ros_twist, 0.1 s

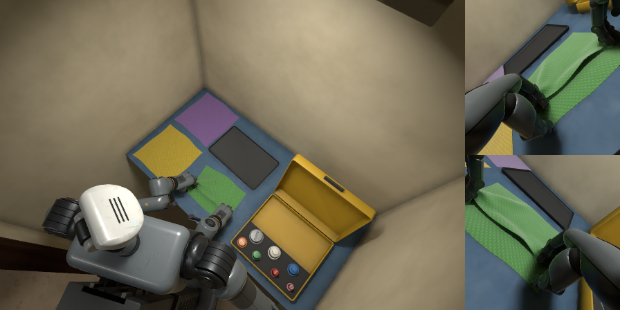R 284 -158 17, 0 0 -100, 93 -36 0, 22, tips 17 27 124, 25 66 124, 6 66 124, -13 41 66. L 371 25 18, 1 -1 -100, -82 57 -1, 22, tips 17 -27 123, 25 -66 125, 6 -66 124, -13 -40 66. Camera 33 -280 1261, 41 11 -91, 26 -96 0

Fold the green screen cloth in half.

right_twist: {linear: {x: 0.001, y: 0.004, z: -0.009}, angular: {x: 0.00, y: 0.00, z: 0.00}}
right_gripper: {position: 0.023}
right_thumb: {thumb_x: 0.000, thumb_y: 0.000, thumb_z: 0.000}
right_index: {index_x: 0.000, index_y: 0.000, index_z: 0.000}
right_middle: {middle_x: 0.000, middle_y: 0.000, middle_z: 0.000}
right_ring: {ring_x: 0.000, ring_y: 0.000, ring_z: 0.000}
left_twist: {linear: {x: 0.000, y: 0.000, z: -0.009}, angular: {x: 0.00, y: 0.00, z: 0.00}}
left_gripper: {position: 0.022}
left_thumb: {thumb_x: 0.000, thumb_y: 0.000, thumb_z: 0.000}
left_index: {index_x: 0.000, index_y: 0.000, index_z: 0.000}
left_middle: {middle_x: 0.000, middle_y: 0.000, middle_z: 0.000}
left_ring: {ring_x: 0.000, ring_y: 0.000, ring_z: 0.000}
